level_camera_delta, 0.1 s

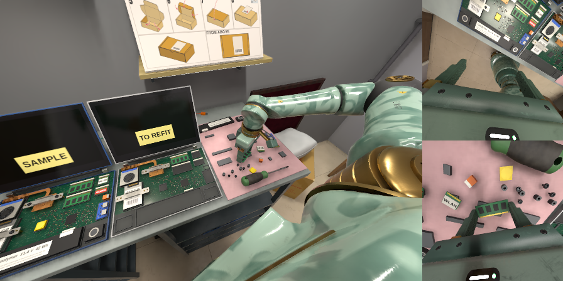R 136 451 360, 0 100 0, -64 0 -77, 67. L -415 205 9, 0 100 0, 81 0 59, 110. Base. Head -36 46. Camera 477, 0 72 69, 100 0 0

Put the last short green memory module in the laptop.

R500494499500500500490 L500500500 B500500500 E501500
